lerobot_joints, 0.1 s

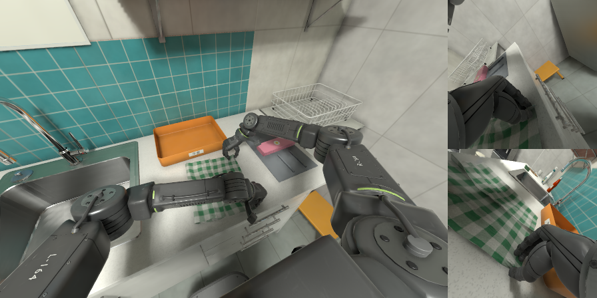R joints 72 51 -87 73 121 -59 -74, 554 -244 13, 1 4 -100, 16 99 4, 18, tips 12 11 104, 20 42 105, 5 39 105, -8 34 56, -18 32 50. L joints 68 -6 -97 97 51 -54 29, 310 -236 13, 0 0 -100, -16 99 0, 0, tips 12 -26 105, 20 -38 104, 6 -39 106, -8 -34 55, -18 -33 50. Torso joints 775. Base. Camera 127 -33 539, 65 -28 -70, -39 -92 0
{"right_j1.pos": 72.1, "right_j2.pos": 50.7, "right_j3.pos": -87.3, "right_j4.pos": 72.7, "right_j5.pos": 120.9, "right_j6.pos": -59.3, "right_j7.pos": -73.8, "right_grip.pos": 22, "right_thumb_x.pos": 12.2, "right_thumb_y.pos": 10.6, "right_thumb_z.pos": 103.9, "right_index_x.pos": 19.6, "right_index_y.pos": 42.3, "right_index_z.pos": 105.2, "right_middle_x.pos": 5.3, "right_middle_y.pos": 39.3, "right_middle_z.pos": 104.8, "right_ring_x.pos": -8.2, "right_ring_y.pos": 34.2, "right_ring_z.pos": 55.8, "right_little_x.pos": -17.8, "right_little_y.pos": 32.4, "right_little_z.pos": 49.9, "left_j1.pos": 68.4, "left_j2.pos": -5.7, "left_j3.pos": -97.0, "left_j4.pos": 96.7, "left_j5.pos": 51.3, "left_j6.pos": -54.3, "left_j7.pos": 28.9, "left_grip.pos": 1, "left_thumb_x.pos": 11.8, "left_thumb_y.pos": -25.6, "left_thumb_z.pos": 105.2, "left_index_x.pos": 19.6, "left_index_y.pos": -38.4, "left_index_z.pos": 104.3, "left_middle_x.pos": 5.5, "left_middle_y.pos": -38.9, "left_middle_z.pos": 106.1, "left_ring_x.pos": -8.4, "left_ring_y.pos": -33.8, "left_ring_z.pos": 55.2, "left_little_x.pos": -17.9, "left_little_y.pos": -33.1, "left_little_z.pos": 50.2, "t1.pos": 775.3, "forward.pos": 0.0, "left.pos": 0.0, "turn_left.pos": 0.0}

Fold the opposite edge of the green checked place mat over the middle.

{"right_j1.pos": 71.9, "right_j2.pos": 50.6, "right_j3.pos": -87.2, "right_j4.pos": 72.2, "right_j5.pos": 121.2, "right_j6.pos": -59.4, "right_j7.pos": -74.2, "right_grip.pos": 18, "right_thumb_x.pos": 13.0, "right_thumb_y.pos": 11.5, "right_thumb_z.pos": 104.0, "right_index_x.pos": 19.6, "right_index_y.pos": 38.3, "right_index_z.pos": 104.2, "right_middle_x.pos": 5.3, "right_middle_y.pos": 37.7, "right_middle_z.pos": 104.9, "right_ring_x.pos": -8.3, "right_ring_y.pos": 34.2, "right_ring_z.pos": 55.7, "right_little_x.pos": -17.7, "right_little_y.pos": 32.3, "right_little_z.pos": 49.9, "left_j1.pos": 68.1, "left_j2.pos": -5.6, "left_j3.pos": -97.2, "left_j4.pos": 96.3, "left_j5.pos": 50.9, "left_j6.pos": -53.8, "left_j7.pos": 28.7, "left_grip.pos": 0, "left_thumb_x.pos": 13.8, "left_thumb_y.pos": -43.6, "left_thumb_z.pos": 99.2, "left_index_x.pos": 17.6, "left_index_y.pos": -32.4, "left_index_z.pos": 101.3, "left_middle_x.pos": 4.5, "left_middle_y.pos": -31.0, "left_middle_z.pos": 101.1, "left_ring_x.pos": -8.4, "left_ring_y.pos": -33.8, "left_ring_z.pos": 54.2, "left_little_x.pos": -17.4, "left_little_y.pos": -33.1, "left_little_z.pos": 49.8, "t1.pos": 774.7, "forward.pos": 0.0, "left.pos": 0.0, "turn_left.pos": 0.0}
